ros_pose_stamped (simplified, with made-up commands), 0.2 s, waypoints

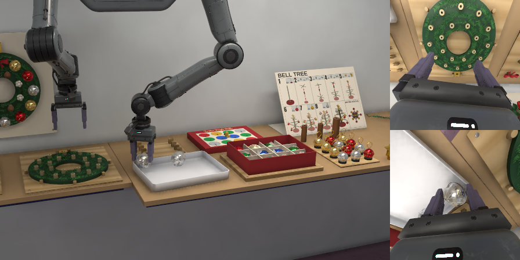R 51 -38 60, 0 0 -100, 42 91 0, 53. L 119 220 179, 0 0 -100, 0 100 0, 94. Base. Camera -1883 118 818, 93 -17 -32, -18 -98 0
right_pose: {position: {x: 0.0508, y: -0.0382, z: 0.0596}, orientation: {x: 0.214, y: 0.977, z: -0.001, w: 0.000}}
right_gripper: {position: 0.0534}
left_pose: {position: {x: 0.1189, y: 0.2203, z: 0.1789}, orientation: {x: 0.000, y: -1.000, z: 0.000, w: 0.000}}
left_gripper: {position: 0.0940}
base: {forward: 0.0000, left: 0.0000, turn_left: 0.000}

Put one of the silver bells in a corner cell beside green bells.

right_pose: {position: {x: 0.0517, y: -0.0444, z: 0.1006}, orientation: {x: 0.214, y: 0.977, z: -0.001, w: 0.000}}
right_gripper: {position: 0.0433}
left_pose: {position: {x: 0.1189, y: 0.2197, z: 0.1789}, orientation: {x: 0.000, y: -1.000, z: 0.000, w: 0.000}}
base: {forward: 0.0001, left: 0.0000, turn_left: 0.000}
